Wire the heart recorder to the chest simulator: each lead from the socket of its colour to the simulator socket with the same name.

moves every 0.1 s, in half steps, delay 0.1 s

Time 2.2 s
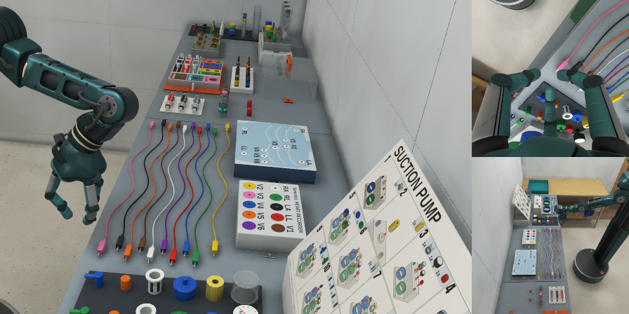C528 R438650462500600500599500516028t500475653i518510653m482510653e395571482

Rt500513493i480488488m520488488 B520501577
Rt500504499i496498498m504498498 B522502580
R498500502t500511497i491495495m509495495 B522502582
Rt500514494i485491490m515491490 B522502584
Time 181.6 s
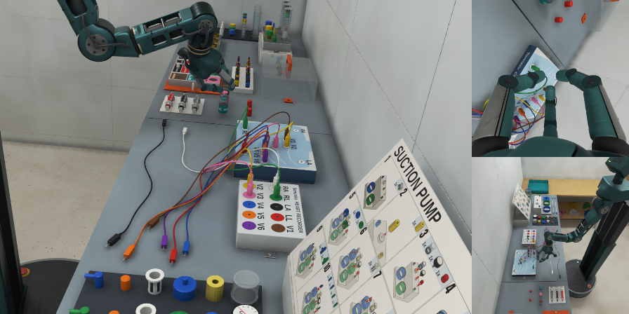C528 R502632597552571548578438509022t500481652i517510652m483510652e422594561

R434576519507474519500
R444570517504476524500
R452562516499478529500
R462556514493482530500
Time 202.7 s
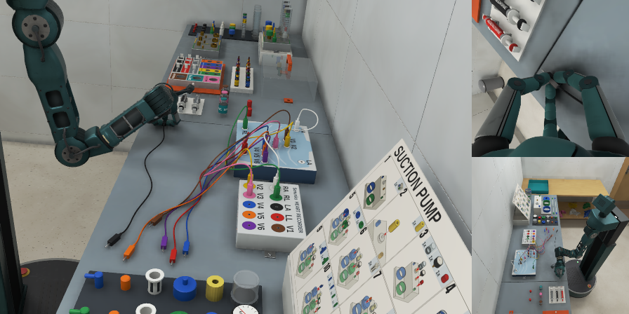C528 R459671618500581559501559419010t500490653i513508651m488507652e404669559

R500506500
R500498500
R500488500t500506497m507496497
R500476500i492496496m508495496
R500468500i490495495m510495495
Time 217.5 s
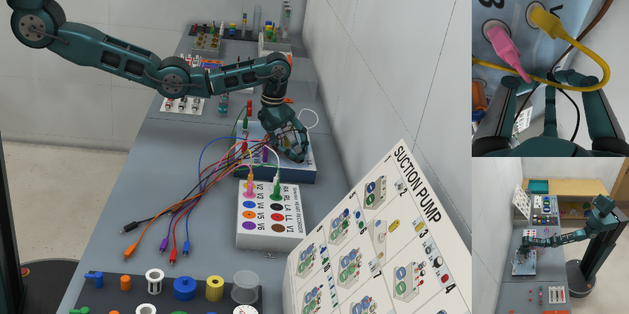C528 R556658554559578477572437471016t500484653i514508653m485509653e470614559

Rt500505500i499499500m501500500
Rt500506500
Rt500506500i500500499m500500499
Rt500506500
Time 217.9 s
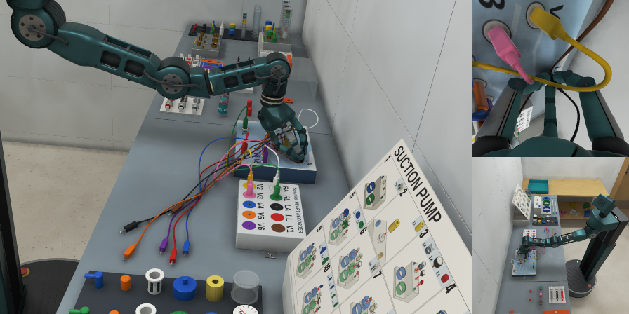C528 R556658554559577477572437471010t500492653i513507654m486508653e470614560

Rt500502500i498499499m501499500
Rt500506496i490494495m509495496
R502500500
R502498500t500506496i490494495m509495495
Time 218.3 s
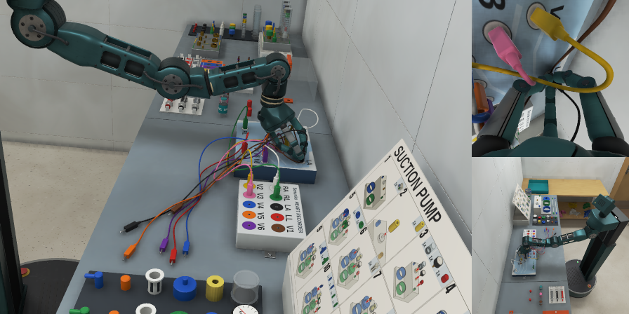C528 R556659554559577476572437471004t500497652i511507653m487507653e470614560

R502494500t500506497i489494495m510494495
R500490500t500507497i488493494m511494495
R500486500t500507496i487493493m512493494
R500484500t500508496i486492492m513492493
R500480500t500509495i485491491m514492491
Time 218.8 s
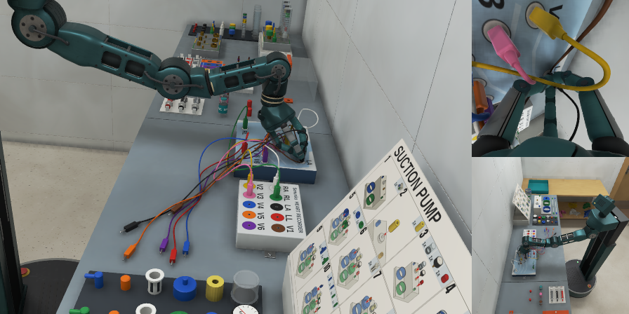C528 R556658554558578476572437471003t500498651i511506653m487507653e470614560

R498476500t500509495i484491490m515491491
R496478501t500509494i483490489m517490490
R496492501500500500500t500510494i482490488m517490489
R500494500t500510494i481489488m518489489
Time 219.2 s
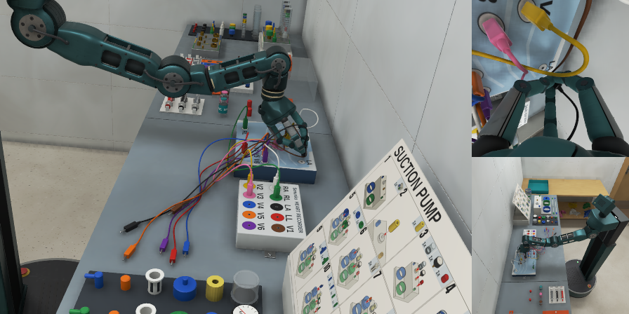C528 R556654554559577476571436471002t500500650i511506653m487507653e470613560

R502496500t500511494i480489487m519489488
R502494500t500511493i479488486m520488487
R500496500t500512492i478487485m521488486
Rt500513491i477487484m522487485
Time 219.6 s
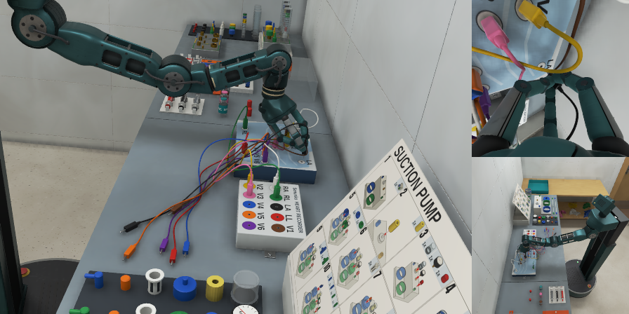C528 R556652554559577476571436471001t500500650i511506653m488507653e471612560

Rt500513491i476486483m523487484
Rt500514491m524486484
R500498500t500514490i475485481m525486482
R500492500t500515490i474485481m526485482
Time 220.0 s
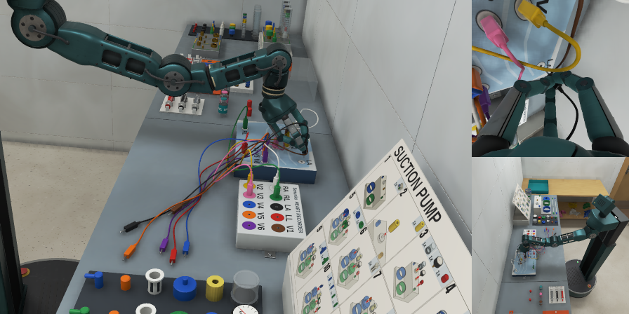C528 R556652554559577476571436471001t500501650i510506653m488507653e471612560

R500484500t500516489i473484479m527485480
R502476500
R502470498t500517488i471483478m528484479
R502466498i471483477m529483478
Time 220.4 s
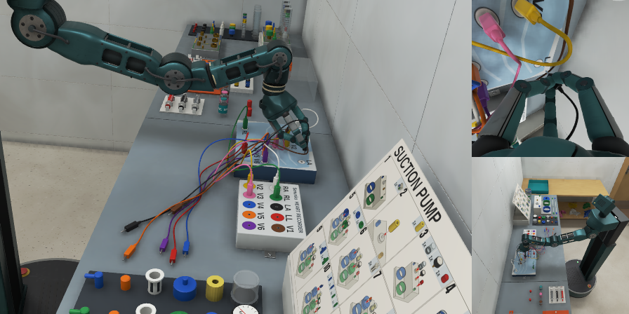C528 R557649554559577476571436471001t500501650i510506653m488507652e471611560

R502468498t500518487i470483476m530483477
R502474500t500519486i469482475m531482476
R502486500
hold
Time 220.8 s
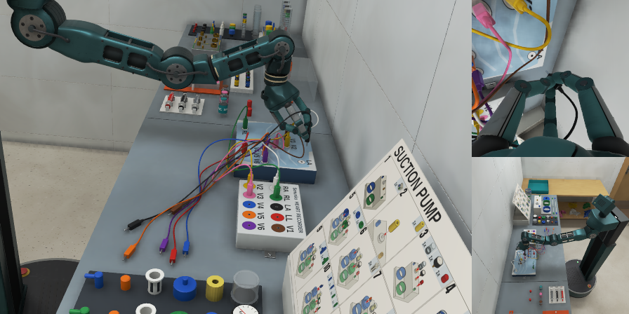C528 R557643553559577476571436471001t500501649i510506652m488507652e472607559

hold
hold
R506506497503500506500
R507512493506498509500
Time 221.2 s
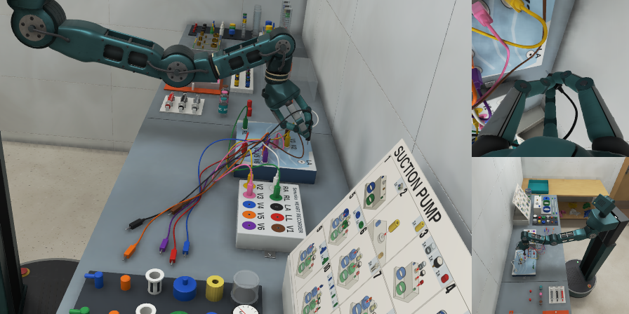C528 R557642553559577476571436471001t500501649i510506653m488507652e473606559

R506520489505498507500
R504530489
R501536494
R500536498
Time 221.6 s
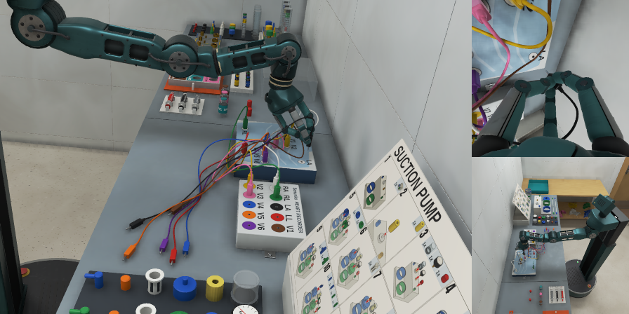C528 R559647551556580479574441470002t500501649i510506653m488507652e474599557

R500532500
R498526502
R495518505
R493510507
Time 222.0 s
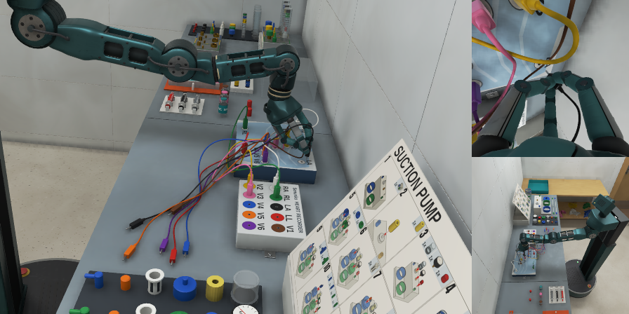C528 R558653551556580479574441470002t500501649i510506653m488507652e474602557

R490506512
R486500516
R483500517498502502500
R483498517499504504500
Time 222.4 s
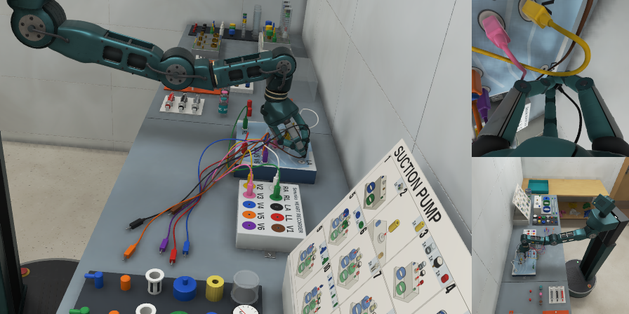C528 R556655554556580479574441470002t500501649i510506653m488507652e472608558

R489498518497510509500
R493500519494516513500
R495498517493516509500
R495498509496510503500
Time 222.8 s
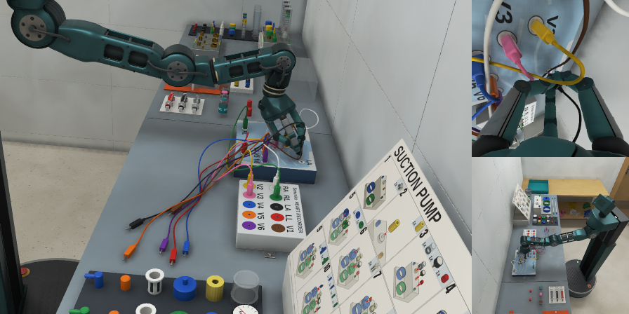C528 R554655557549583473576444466002t500501649i510506653m488507652e473604562

R499500496502496498500
R506498487507484495500
R509500480507484491500
R511498480504488489500
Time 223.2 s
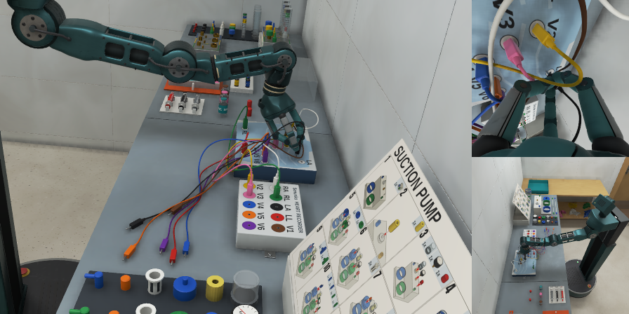C528 R553655557550583475576444466002t500501649i510506653m488507652e473605562

R508498487
R509496490499498496500
R505496495500500498500
hold
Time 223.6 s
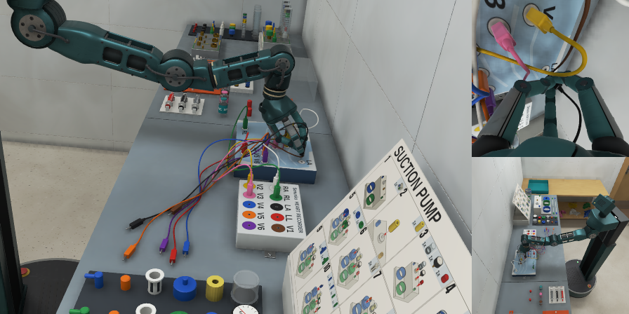C528 R556654554555580479574441470002t500501649i510506653m488507652e472609559

hold
hold
R498494502
R496488503500500498500
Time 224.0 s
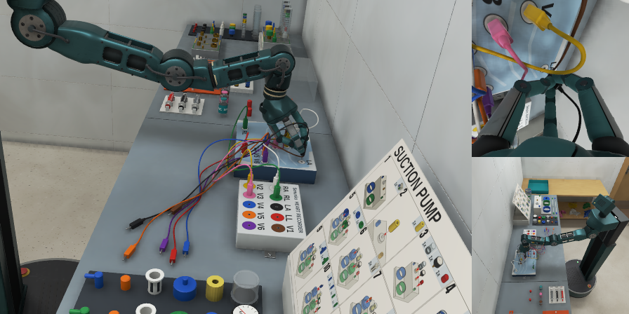C528 R556654554556580479574441469002t500501649i510506653m488507652e472608559

R499480504498502502500
R503474504497504509500
R504470501497504509500
R504476499
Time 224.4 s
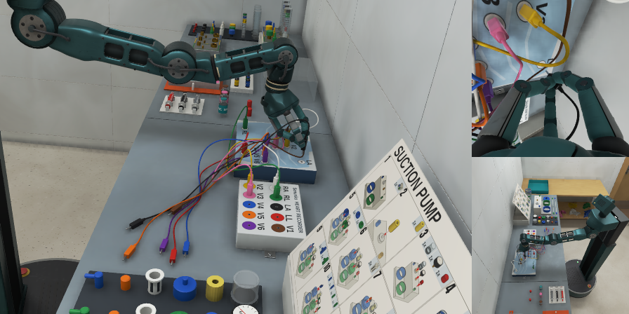C528 R556649555553582477576442469002t500501649i510506653m488507652e473604560

R505484493502498498500
R506492489503496493500
R504504487501496492500
R503510491501496494500
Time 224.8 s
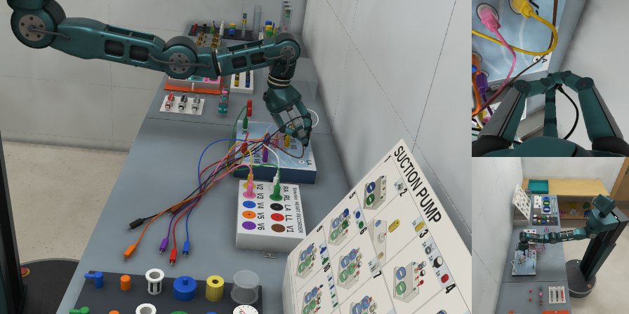C528 R557646553555581478575441469002t500501649i510506653m488507652e474600559

R501520496
R502524500500500498500
R500526502
R498524502
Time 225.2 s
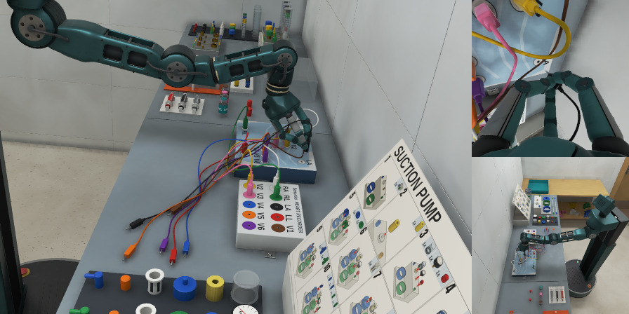C528 R557651552557580479574439470002t500501649i510506653m488507652e473605558

R495518505
R493510507
R493504507
R497500505
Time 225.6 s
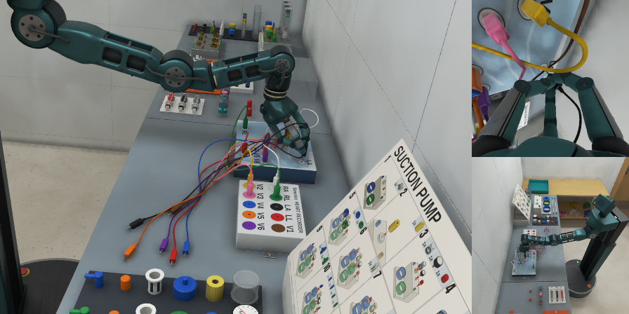C528 R556654553557580479574439470002t500501649i510506653m488507652e472609558

R498500502
hold
hold
hold
R498502500502500502500
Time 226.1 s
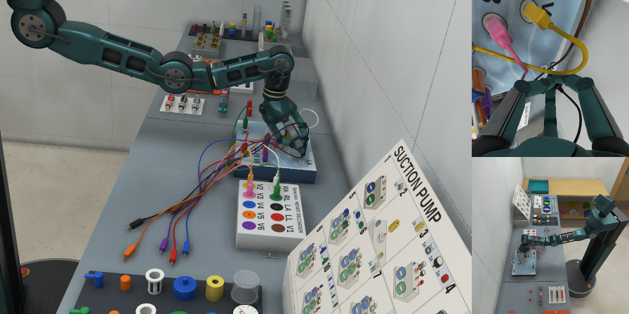C528 R556654554557579479574439470002t500501649i510506653m488507652e471610559

R498504500503500504500
R500506500
R500506500
R500508500
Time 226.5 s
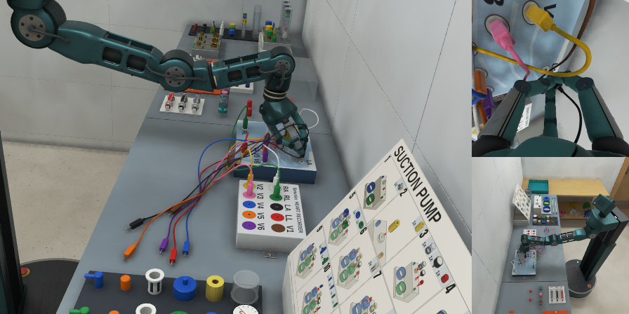C528 R556655554556581480575441469002t500501649i510506653m488507652e472609558

R500508500
R500508500
R500508500
R498508500
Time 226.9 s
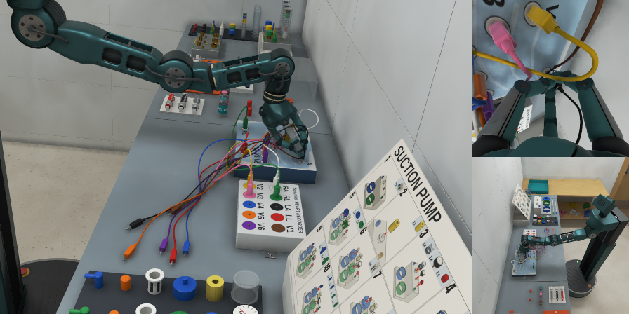C528 R556656554556580480574441469002t500501649i510506653m488507652e472609558

hold
hold
hold
hold
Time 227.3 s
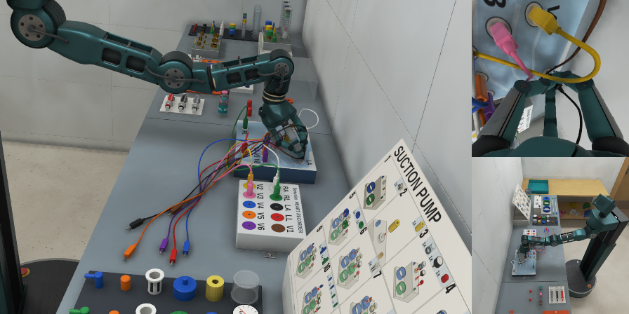C528 R556657554556580480574440469002t500501649i510506653m488507652e471610558

R500508500
R502512500
R502514500
R502514500
hold
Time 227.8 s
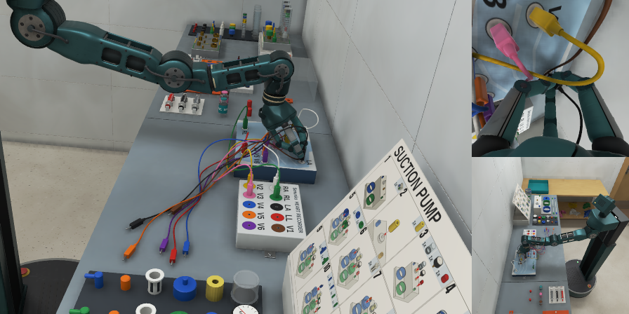C528 R556658554556580480574440469002t500502649i510506653m488507652e472609558

R500510500
hold
hold
R502514500
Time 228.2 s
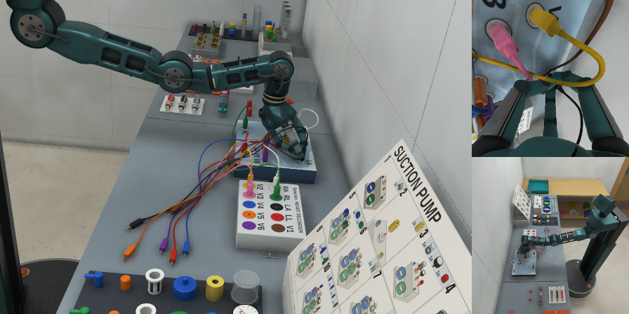C528 R556658554556580480574440469002t500502649i510506653m488507652e472610558

R502518498
R502522498
R502526498
R502528498
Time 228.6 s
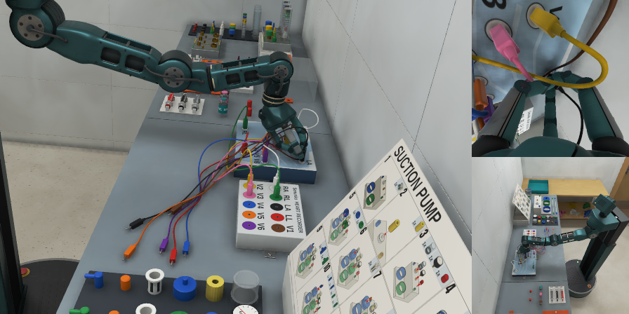C528 R556658554557580480574440470002t500502649i511506653m488507652e472609558

R504530497
R504526497
hold
hold
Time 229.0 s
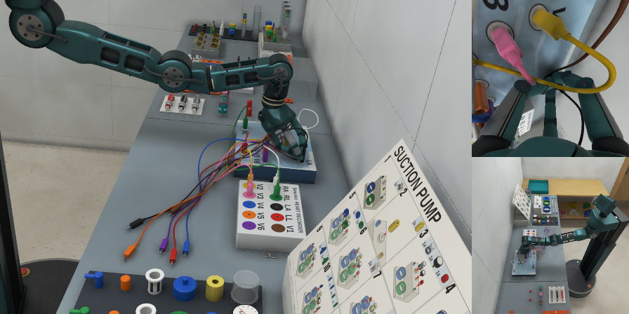C528 R556660554557580480574440470002t500502649i510506653m488507652e472610558

R502516500
R502510500t500517488i469482475m530483477
R500506500t500509493i477486483m523487484
R498502498t500492500i492496494m508495495
R498500498t500481503i504502499m497502500
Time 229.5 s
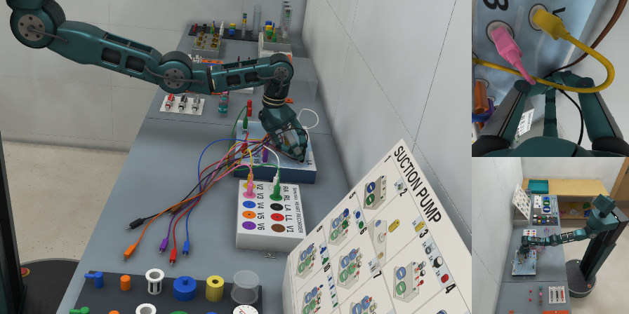C528 R556659554556580480574440469002t500502649i511506653m488507652e471610558

Rt500479504i506503500m496503500
Rt500482504i506503500m495503500
R498500500t500487503m497502500
R494500503t500487503
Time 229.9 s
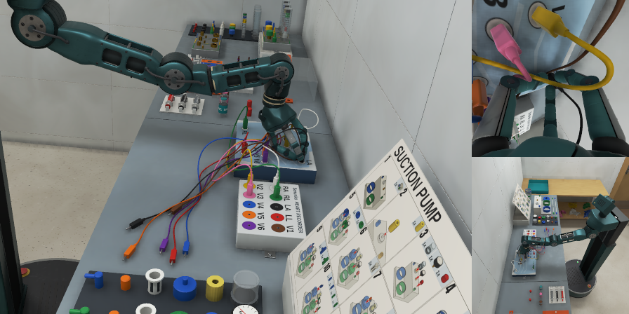C528 R556659553556580480574441469017t500485650i516509652m484509652e471610558

R489498506t500488504
R483494509t500489504
R479488510498502502500i499500500
R481488509498508511500
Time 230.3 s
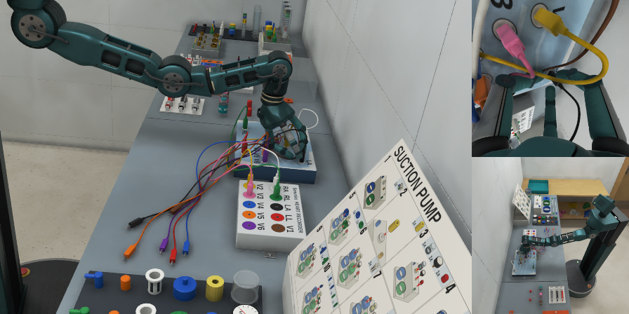C528 R554657554556580480574441469025t500478652i518510652m483510652e470613559

R487488508495516517500
R493490505496512513500t500498501
Rt500502500
Rt500503500
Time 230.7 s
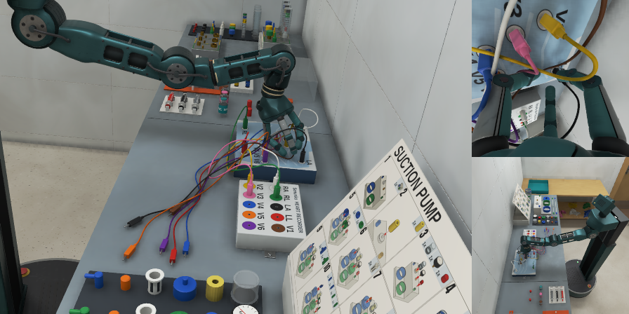C528 R551655555547584473577446465028t500472654i517510652m483510652e472607561

Rt500504499
Rt500504499
Rt500504499
Rt500503499
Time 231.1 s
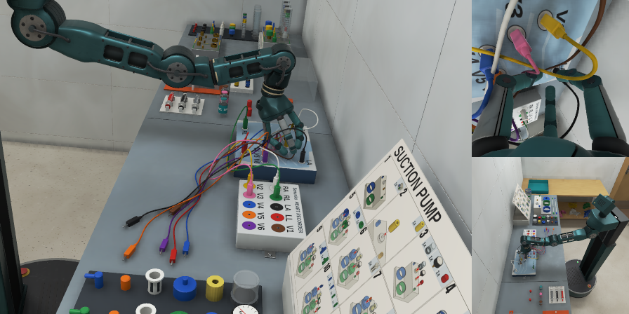C528 R551655555547584474577446465025t500477654i517510652m483510652e472607561

hold
Rt500502499
Rt500501500
R500498502
R500488502e502484500
R500470500e502468500
R500454500e500454500
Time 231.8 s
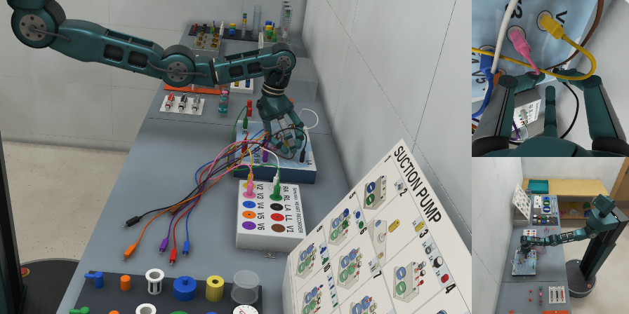C528 R551654555547584474577446465023t500481653i517510652m483510652e472606561

R498446500e502450500
R498442500t500499500e502448500
R500450500e500452500
R500456498e500454500
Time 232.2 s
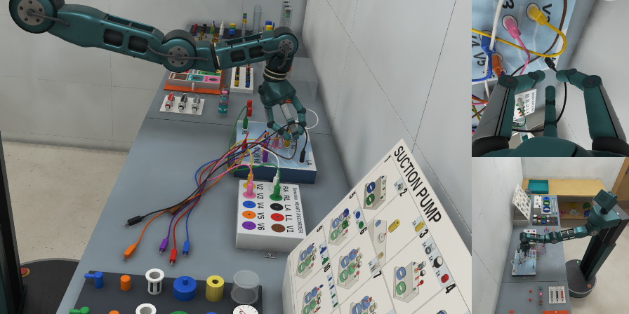C528 R551643555547584474577446465023t500481653i517510652m483510652e473595561

R500466498e500458500
R500480500e500470500
hold
hold
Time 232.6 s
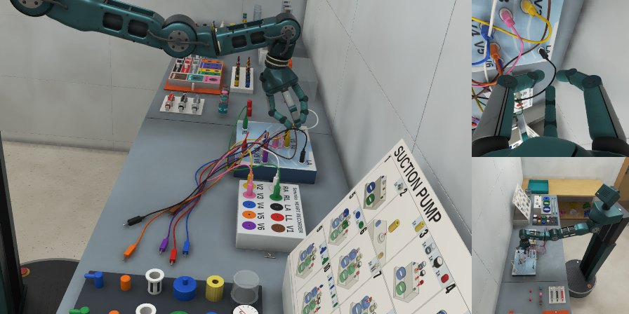C528 R551636555547584474577446465023t500480653i517510652m483510652e472587561

hold
hold
hold
R501496484498498498500
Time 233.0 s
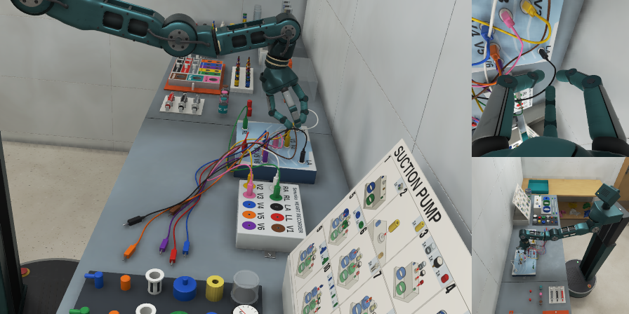C528 R551636555547584474577446465023t500480653i517510652m483510652e472587561

R505494467496494499500
R508494448495488497500
R511492431493486495500
R508492412489482498500
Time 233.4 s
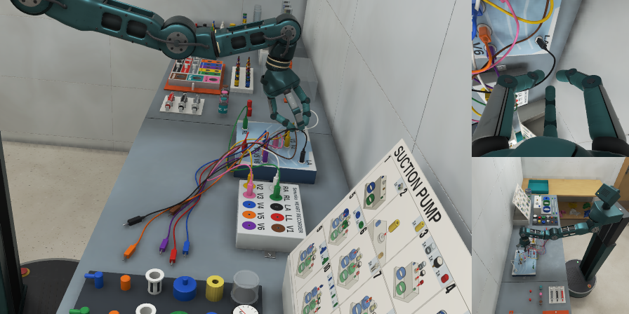C528 R553635547550583474578444471023t500480653i517510652m483510652e472587558

R503490398486478498500
R494494391484476501500
R488498392482474503500
R481502396483474505500
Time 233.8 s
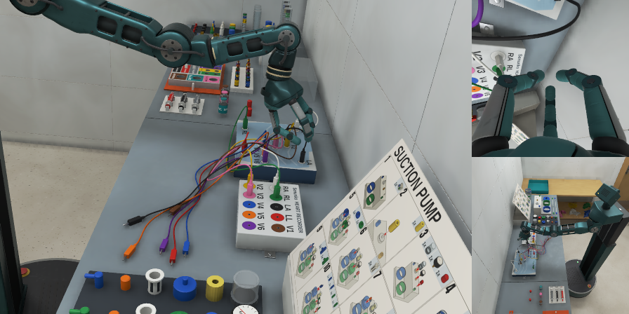C528 R553633526554580475581442490023t500480653i517510652m483510652e471589548

R473504397481474509500
R462512403480474513500
R457514412480474515500
R452520419483474519500
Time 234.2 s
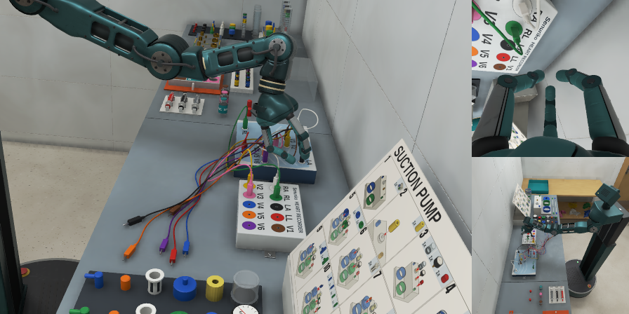C528 R546635504554581475584448514023t500480653i517510652m483510652e468593538

R449520427483474521500
R445524436484476523500
R443526447484478525500
R440528453486478527500
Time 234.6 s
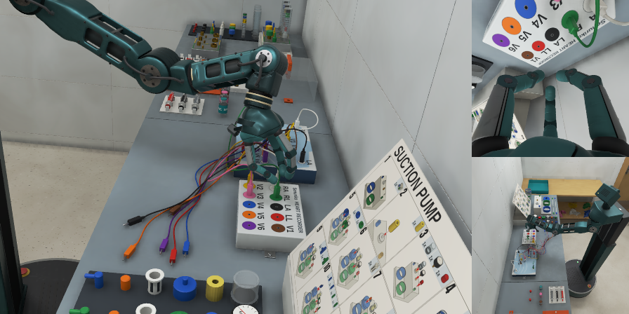C528 R535640489545585474587465535023t500480653i517510652m483510652e464600532

R439530459486480529500
R436530466486480529500
R437530472488480528500
R434530479489482530500
